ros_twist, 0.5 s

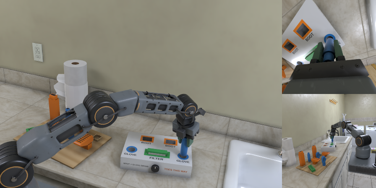R 547 -440 145, 24 -8 -97, -29 -96 0, 29. Base. Camera -450 -578 809, 85 30 -42, 36 -93 6

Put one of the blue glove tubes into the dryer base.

twist: {linear: {x: 0.003, y: 0.002, z: -0.012}, angular: {x: 0.00, y: -0.02, z: 0.00}}
gripper: {position: 0.017}
cmd_vel: {linear: {x: 0.000, y: 0.000}, angular: {z: 0.000}}
